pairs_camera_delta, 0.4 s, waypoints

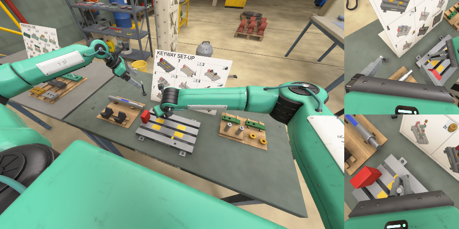R -56 -6 660, -25 26 93, 83 -44 35, 10. L -192 -189 645, 52 37 77, 35 72 -59, 110. Base. Camera 561, 0 -63 -78

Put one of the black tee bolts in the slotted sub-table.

R: position x=-8 y=-2 z=+2 rotation rx=+0.1 ry=-0.1 rz=+0.0 grip=-9 | L: position x=+0 y=+0 z=+0 | base forward=+0 left=+0 turn_left=+0.0
